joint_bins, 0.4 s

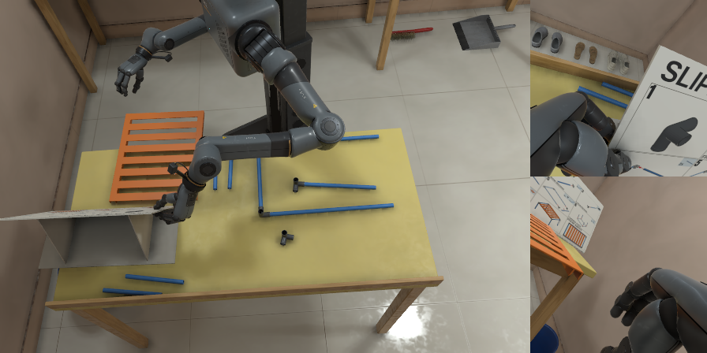R joints -28 22 -14 135 29 -30 -15, 465 -173 786, 52 26 -82, 74 35 58, 35, tips 16 21 123, 26 72 124, 6 72 124, -13 40 67. L joints -24 67 19 127 48 -57 129, 532 447 934, 70 -52 -50, -27 -83 49, 0, tips 17 -39 123, 24 -52 125, 6 -53 124, -14 -43 56. Torso joints 566. Base. Camera 453 1108 2051, -18 -47 -86, -89 46 -6

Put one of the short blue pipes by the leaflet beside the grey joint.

128 128 128 128 128 128 128 92 128 128 128 128 128 128 128 128 128 128 128 128 149 135 109 119 126 128 134 0 128 128 128 128 128 128 128 128 128 128 128 128 128 128 128 128
